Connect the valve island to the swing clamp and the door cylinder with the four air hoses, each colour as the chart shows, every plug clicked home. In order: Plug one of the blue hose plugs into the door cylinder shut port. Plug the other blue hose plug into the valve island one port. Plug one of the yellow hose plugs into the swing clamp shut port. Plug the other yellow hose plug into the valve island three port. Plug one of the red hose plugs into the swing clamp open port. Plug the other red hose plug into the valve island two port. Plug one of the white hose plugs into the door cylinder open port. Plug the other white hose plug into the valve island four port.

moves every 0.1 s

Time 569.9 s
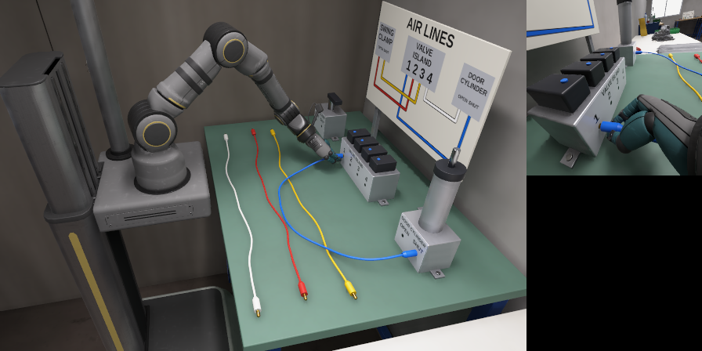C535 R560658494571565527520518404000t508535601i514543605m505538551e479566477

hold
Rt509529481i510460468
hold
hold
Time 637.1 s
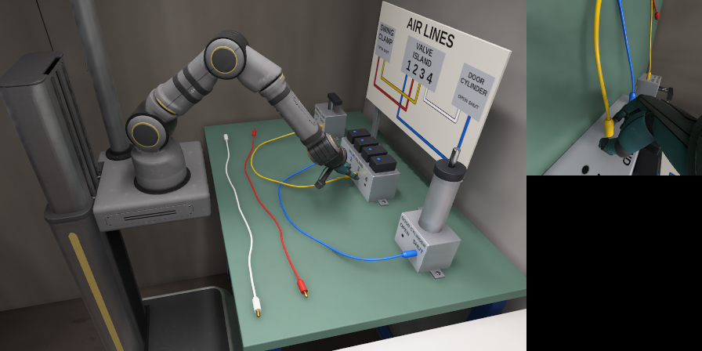C535 R566656469576564505479517596014t512520604i513558605m506536562e482563450

R485502497502499491500
R482503496502498489500
R483502496502498490500
R485502497502498492500
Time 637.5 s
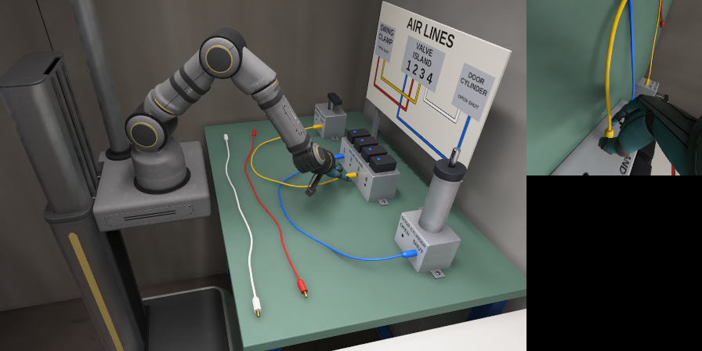C535 R560656468583555508479518596014t513521604i513558605m506536562e481562447

R491501498502499495500
hold
hold
hold
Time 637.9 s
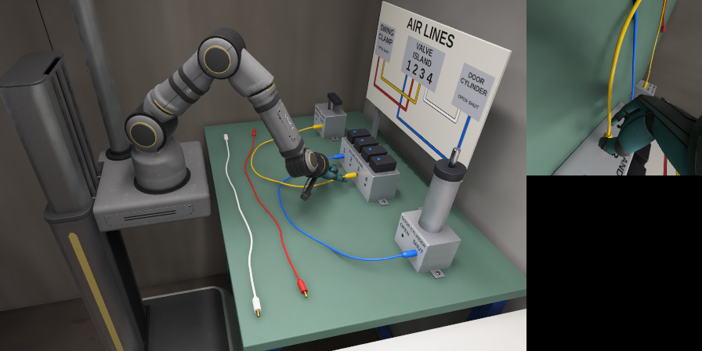C535 R558656468586551509479517596014t513521604i513558605m506536562e480561446

R501499499t500501500i500499500
R503497499499500500500
Rt501508498i501493498m500500499
Rt500503500i500497500m500500501
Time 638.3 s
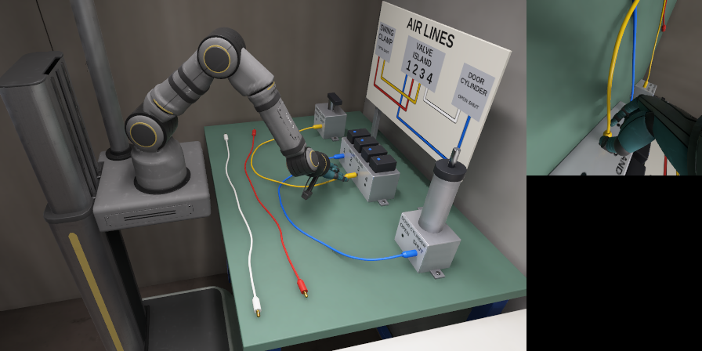C535 R558656468586551509479518596008t513524604i513554604m506536561e480561446

Rt500503501i500497501
hold
Rt500502501i500497501
Rt499505500i500494500
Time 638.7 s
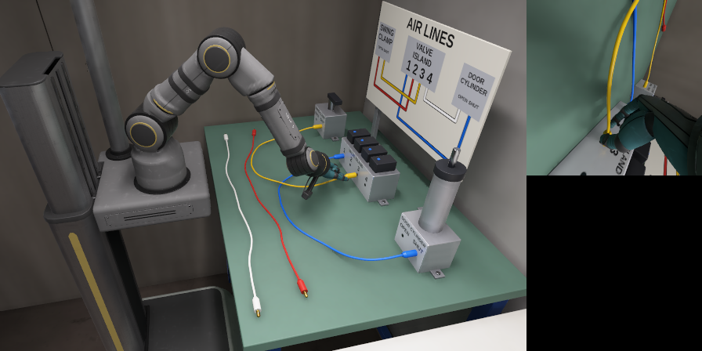C535 R558656468586551509479518596006t513526605i513552606m506536563e480561446

Rt499506500i500494500
Rt500506500i501493500
Rt500506500i501493500
Rt500506499i500497499
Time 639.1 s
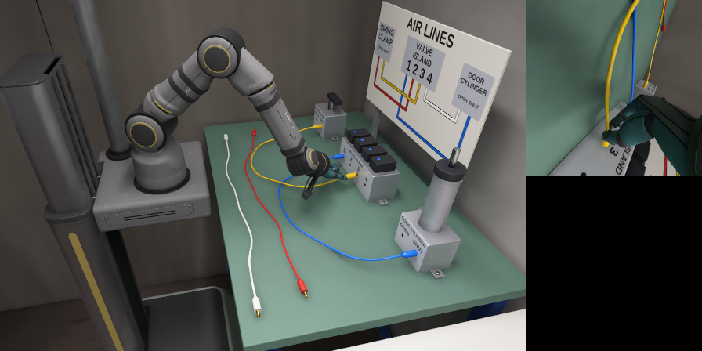C535 R558656468586551509479518596000t513531605i514546606m506536563e480561446

Rt500507500i500499499
R502499500t500507498i501493498
R502498500t501511496i502488496m500500498
R503498500t501510496m500500497
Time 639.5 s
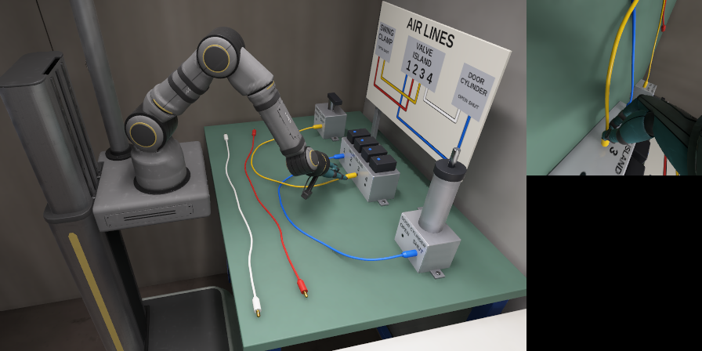C535 R558656468586551509479518596000t513532606i514546606m506536562e480561446

R503498500
R504498500m500500498
R505498500
Rm500500499
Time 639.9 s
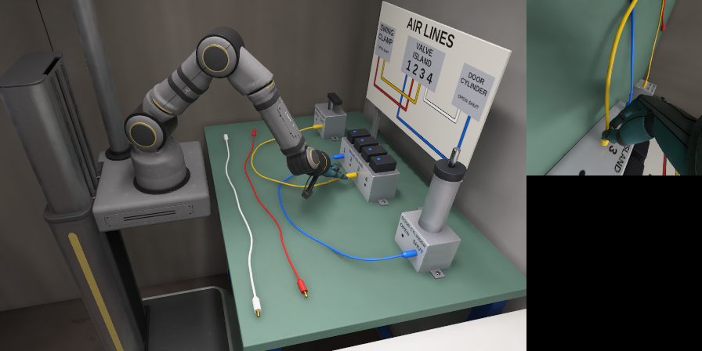C535 R558655467586551509479518596000t513532605i514545606m506536559e480561446

R505499501
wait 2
R506500502
R508500503
R509500503
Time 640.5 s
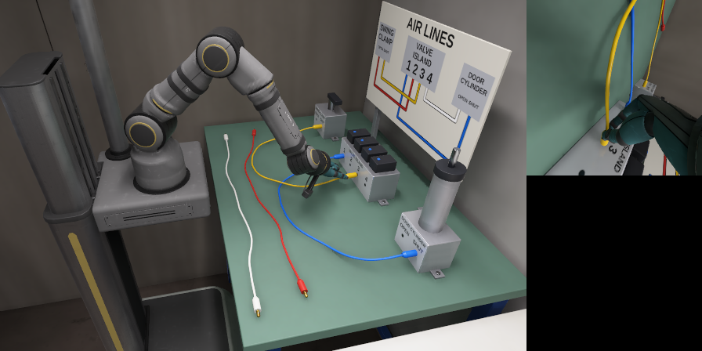C535 R559655468586551509479518596000t513532605i514545606m506536559e480561446

R510500503
R510500502
R511500502
R511500502
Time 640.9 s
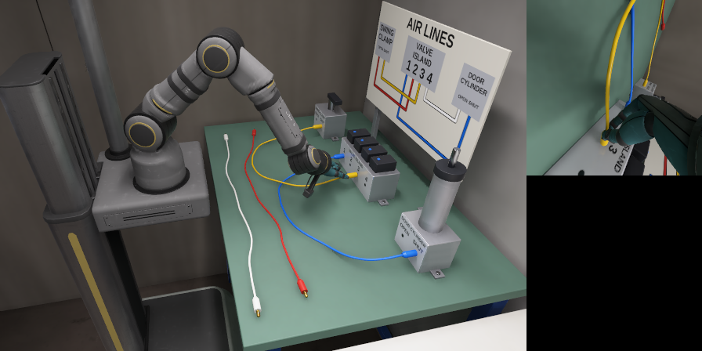C535 R560655468586551509479518596000t513532605i514545606m506536559e480561447

R510500502
hold
hold
R505500501
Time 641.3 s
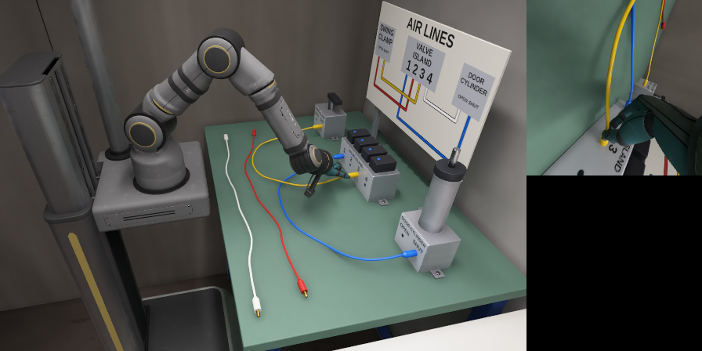C535 R560655468585551509479518596000t513532605i514545606m506536559e481562447

R503500501m500500501
R500500500t500505498i501494498
R498500500t500495499i500506500m500500502
R498500500t500488499i499514499m500500503
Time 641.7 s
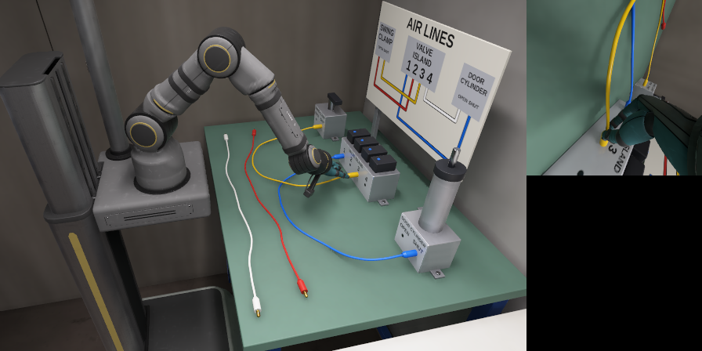C535 R560655468586551509479518596000t513531605i514546606m506536560e480561447

Rt500486499i499515499
hold
Rt500495500i500505500
Ri500501500
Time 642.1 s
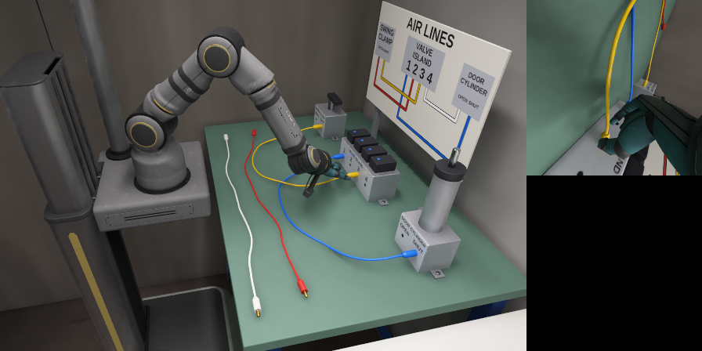C535 R559655468586551509479518596017t513518604i513560605m506536562e480561447

R499499500
R494493501
R488486502501500501500
R482480505503502503500
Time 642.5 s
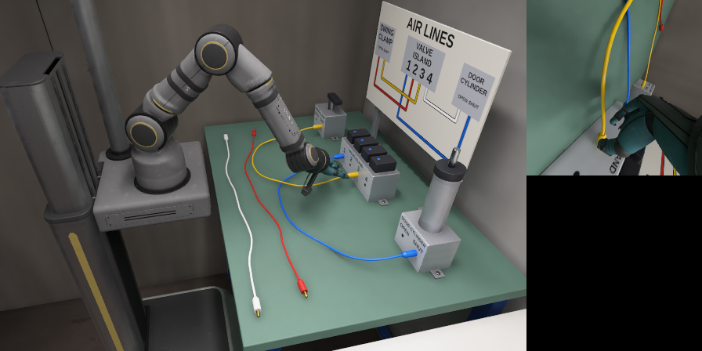C535 R557653469586551509479518596017t513518604i513560605m506536562e478559447

R477478509506505506500
R474479514509508509500
R473481517511510512500
R474484519512511513500
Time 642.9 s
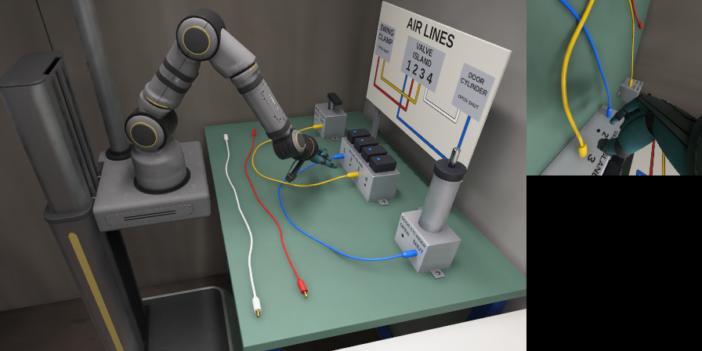C535 R548646473581558507487507599017t513518604i513560605m506536562e469552449

R476487520513511514500
R478490520513511514500
R480492520514511514500
R482493519514511514500
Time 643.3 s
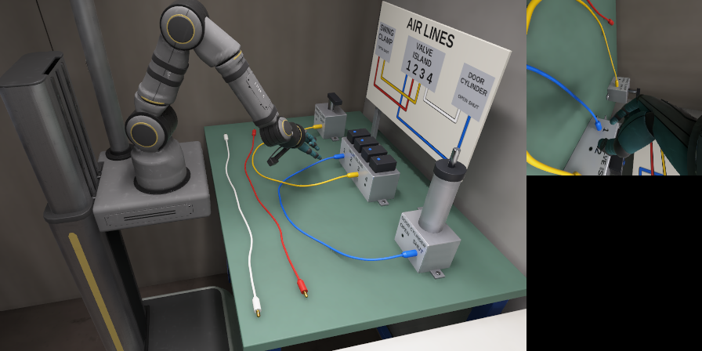C535 R540642480571570506501490599017t513518604i513560605m506536562e461547451

R485494519513512514500
R488495519513512514500
R489496519513512514500
R491497519513511513500
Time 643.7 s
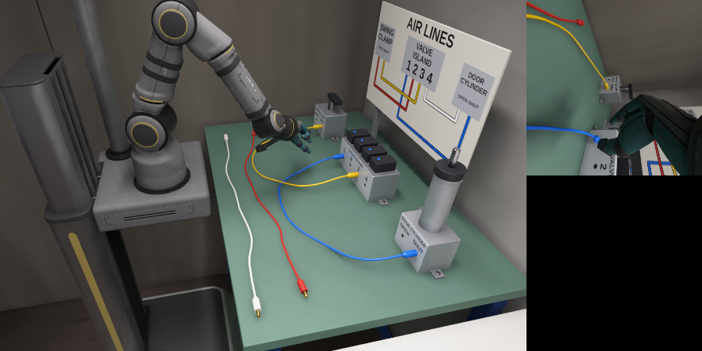C535 R534640487559580509519475595017t513518604i513560605m506536562e457546453

R492498520513511513500
R494498520513511513500
R494498520513512514500
R494499521514512514500
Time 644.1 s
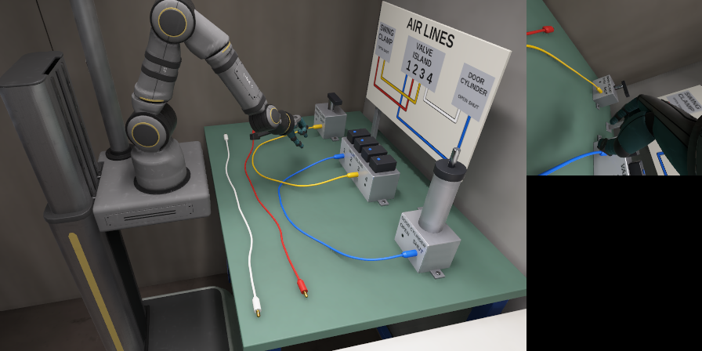C535 R531640494547587515537465586017t513518604i513560605m506536562e456545454

R493500522514512514500
R493500521513512514500
R493500522513511513500
R492501522513511513500
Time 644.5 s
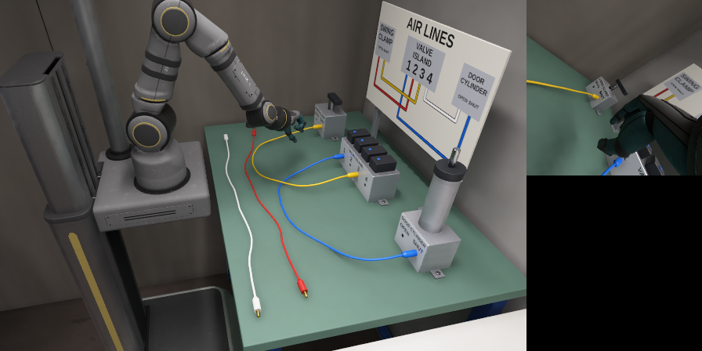C535 R528640503534591524555460573017t513518604i513560605m506536562e455545456

R491502523513511514500
R490502523513512514500
R489502523513512514500
R488503524513512513500
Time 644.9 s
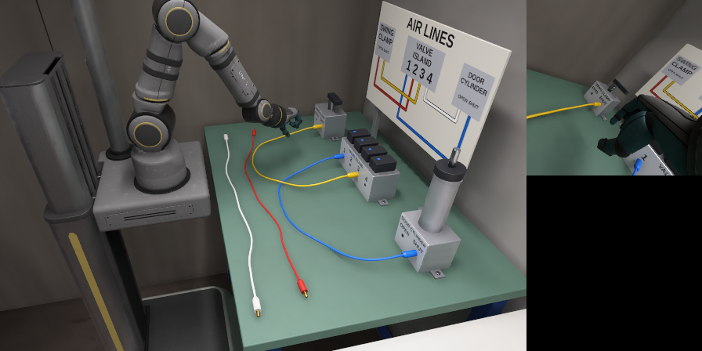C535 R524641511522591534572461558017t513518604i513560605m506536562e456545457

R487504524513512513500
R486505525514512514500
R485505525514511514500
R484506525514511514500
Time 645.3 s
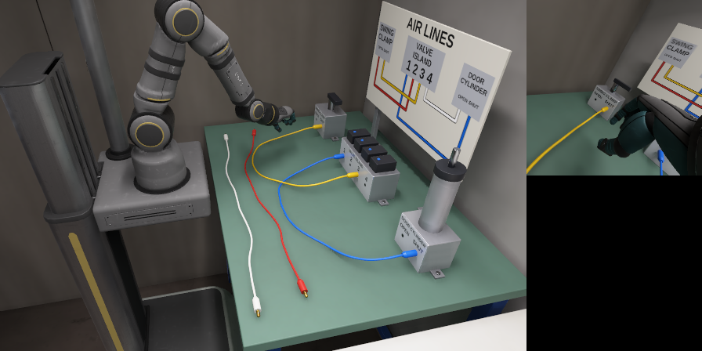C535 R519643521513587547585466540017t513518604i513560605m506536562e458546460

R483507526513511513500
R481508526513512513500
R480508527513512513500
R479510527513512514500
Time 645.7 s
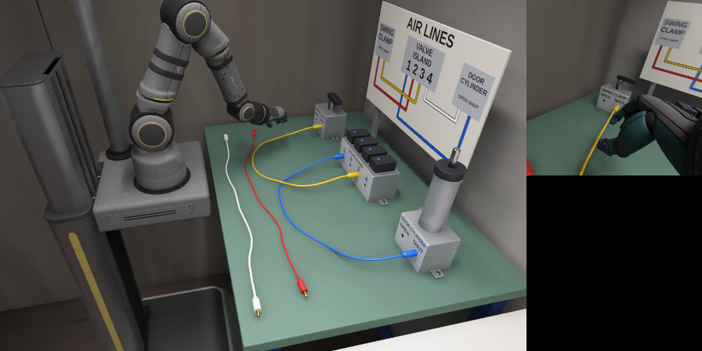C535 R512645531507580559594476522017t513518604i513560605m506536562e460548464

R477512527513512514500
R474514524513511514500
R471516519513511513500
R471518512511510512500
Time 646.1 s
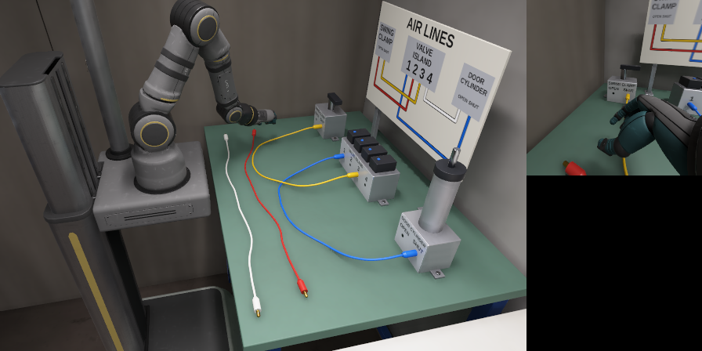C535 R502650540503571571599490505017t513518604i513560605m506536562e464551470

R472519505510509510500
R477519499506506507500
R482517496
R490511496501501501500
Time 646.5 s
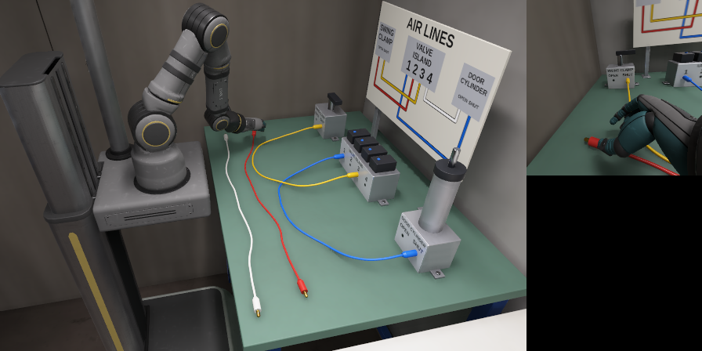C535 R494656541503565576600500496017t513518604i513560605m506536562e469556475

R495505498
hold
hold
hold
R501503504
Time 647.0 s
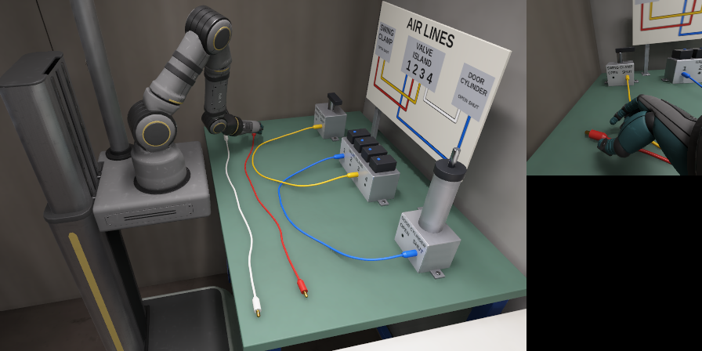C535 R492658541503564576600500496017t513518604i513560605m506536562e470557476

R502507509500499500500
R503512513
R503514513
R502513510501499500500
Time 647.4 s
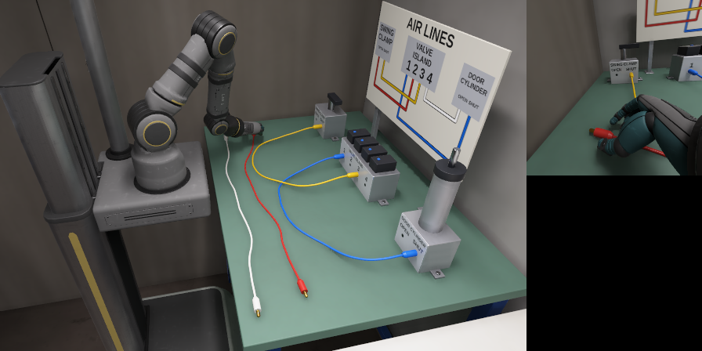C535 R493661545502565576600500497017t513518604i513560605m506536562e473561479

R501510505
R500506502
hold
hold
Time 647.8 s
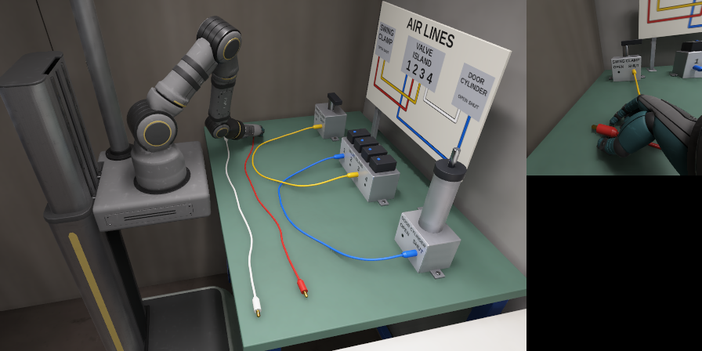C535 R493664546502564577600500498017t514518604i513560605m506536562e475564480

Rt499503500i500498500
Rt499505500i500495500
hold
Rt499505500i500495500
Rt499505500i500495500
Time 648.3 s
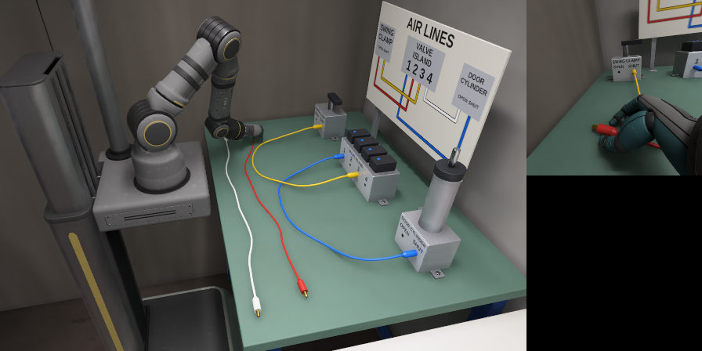C535 R493664546502564577600500498011t514523605i513557606m506536562e475564481

Ri500495500
Rt499505500i500494500
Rt499505500i500494500
Rt499505500i500493500
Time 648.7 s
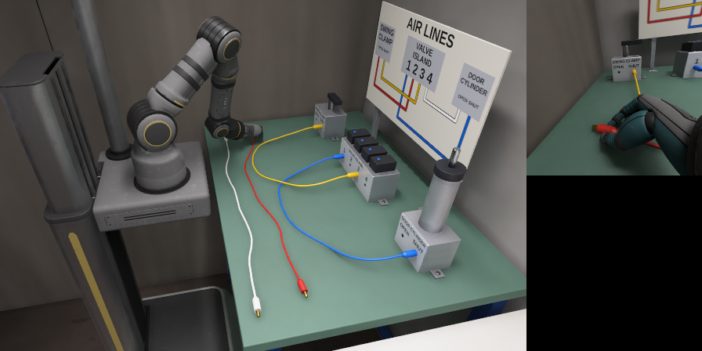C535 R493664546502564577600499498005t514527605i514552606m506536562e475564481

Rt499502499i500496499
Rt499506498i500492497m500500499
Rt500511496i502488495m500500497
Rt500513496i502487495
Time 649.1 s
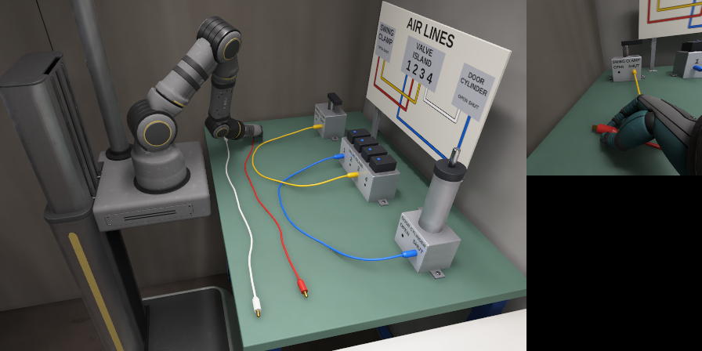C535 R493664546502564577600500498003t514528605i514550606m506536561e475564481

Rt500514495i502487495m500500497
Rm500500497
Rt499513496
hold
Rm500500497
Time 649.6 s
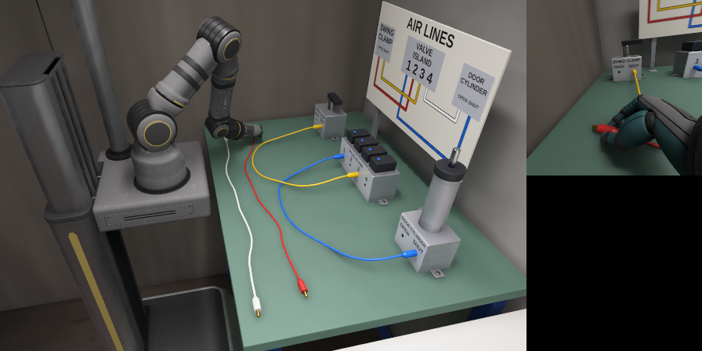C535 R493664546502564577600500498003t514528605i513550605m506537557e475564481

R500500499t500515495i502485495
R501494499t501519493i503482493
R502488499500502501500i503481492m500500498
R505482500501506502500t501516494i503483493
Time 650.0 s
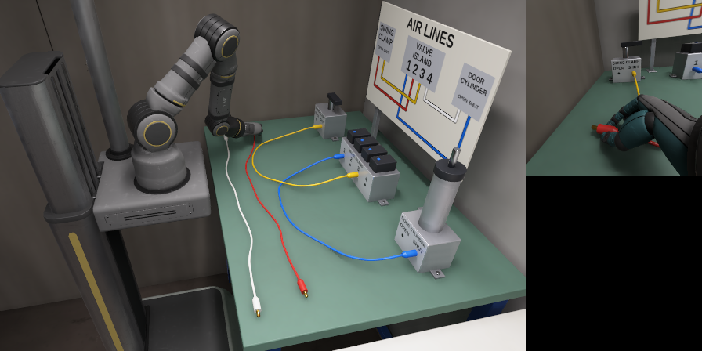C535 R493661546503564577600500496002t513529604i516550606m506537554e474562480

R508479501502510503500t501510497i500489496m500501498
R513480502503514505500t501509498i499491497
R516481503503517505500t502509497
R519484504504519506500
